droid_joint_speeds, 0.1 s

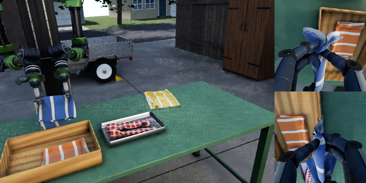R joints -27 -4 112 -19 -71 -152, 467 -62 248, 2 0 -100, -100 0 -2, 0, tips 0 -7 143, 12 10 145, -12 8 145. L joints -26 -5 113 -18 -70 -155, 468 72 252, 3 0 -100, 100 -1 3, 0, tips 0 7 142, 12 -9 145, -12 -8 145. Torso joints 838. Base. Camera 1536 48 673, -86 34 -39, 38 92 -5

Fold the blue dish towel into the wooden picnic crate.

[0.10, 0.28, -0.36, -0.03, 0.21, -0.06, 1.00, 0.000, 0.000, 0.000, 0.000, 0.000, 0.000, 0.000, 0.000, 0.000, 0.16, 0.28, -0.33, 0.10, 0.21, -0.10, 1.00, 0.000, 0.000, 0.000, 0.000, 0.000, 0.000, 0.000, 0.000, 0.000, 0.000, 0.000, 0.000, 0.00]
